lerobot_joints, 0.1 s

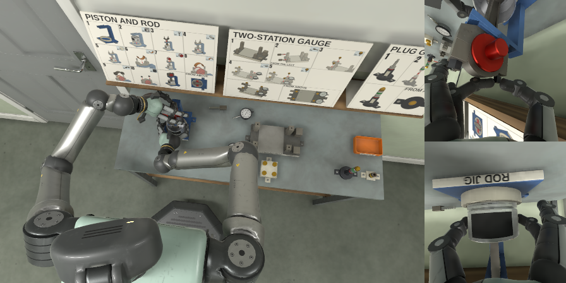R joints 64 5 -121 87 -5 -82 36, 561 60 57, 87 0 -50, 0 100 0, 77, tips 0 -52 145, 23 78 145, 0 43 145, -23 77 145. L joints 36 30 -30 102 -71 -27 -21, 598 54 218, 39 -61 -69, 79 61 -9, 7, tips 0 16 129, 23 -81 144, 0 -9 131, -23 -81 144. Torso joints 849. Base. Camera 156 -157 1307, 27 3 -96, 12 -99 0
{"right_j1.pos": 63.9, "right_j2.pos": 4.6, "right_j3.pos": -121.4, "right_j4.pos": 87.5, "right_j5.pos": -4.7, "right_j6.pos": -82.0, "right_j7.pos": 35.8, "right_grip.pos": 61, "right_thumb_x.pos": 0.0, "right_thumb_y.pos": -51.9, "right_thumb_z.pos": 144.9, "right_index_x.pos": 23.0, "right_index_y.pos": 77.8, "right_index_z.pos": 145.3, "right_middle_x.pos": 0.0, "right_middle_y.pos": 42.8, "right_middle_z.pos": 144.9, "right_ring_x.pos": -23.0, "right_ring_y.pos": 77.3, "right_ring_z.pos": 145.2, "left_j1.pos": 35.7, "left_j2.pos": 30.4, "left_j3.pos": -29.6, "left_j4.pos": 102.4, "left_j5.pos": -70.8, "left_j6.pos": -26.6, "left_j7.pos": -21.4, "left_grip.pos": 6, "left_thumb_x.pos": 0.0, "left_thumb_y.pos": 16.2, "left_thumb_z.pos": 128.9, "left_index_x.pos": 23.0, "left_index_y.pos": -81.4, "left_index_z.pos": 143.6, "left_middle_x.pos": 0.0, "left_middle_y.pos": -8.9, "left_middle_z.pos": 130.6, "left_ring_x.pos": -23.0, "left_ring_y.pos": -81.0, "left_ring_z.pos": 143.6, "t1.pos": 848.6, "forward.pos": 0.0, "left.pos": 0.0, "turn_left.pos": 0.0}

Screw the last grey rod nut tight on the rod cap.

{"right_j1.pos": 63.9, "right_j2.pos": 4.6, "right_j3.pos": -121.4, "right_j4.pos": 87.6, "right_j5.pos": -4.7, "right_j6.pos": -81.9, "right_j7.pos": 35.8, "right_grip.pos": 49, "right_thumb_x.pos": 0.0, "right_thumb_y.pos": -37.1, "right_thumb_z.pos": 143.9, "right_index_x.pos": 23.0, "right_index_y.pos": 78.4, "right_index_z.pos": 145.0, "right_middle_x.pos": 0.0, "right_middle_y.pos": 22.7, "right_middle_z.pos": 141.5, "right_ring_x.pos": -23.0, "right_ring_y.pos": 78.0, "right_ring_z.pos": 145.3, "left_j1.pos": 35.8, "left_j2.pos": 30.2, "left_j3.pos": -29.7, "left_j4.pos": 102.1, "left_j5.pos": -70.6, "left_j6.pos": -26.7, "left_j7.pos": -21.6, "left_grip.pos": 0, "left_thumb_x.pos": 0.0, "left_thumb_y.pos": 15.2, "left_thumb_z.pos": 128.9, "left_index_x.pos": 23.0, "left_index_y.pos": -83.7, "left_index_z.pos": 143.1, "left_middle_x.pos": 0.0, "left_middle_y.pos": -7.9, "left_middle_z.pos": 130.6, "left_ring_x.pos": -23.0, "left_ring_y.pos": -84.0, "left_ring_z.pos": 141.6, "t1.pos": 848.5, "forward.pos": 0.0, "left.pos": 0.0, "turn_left.pos": 0.0}
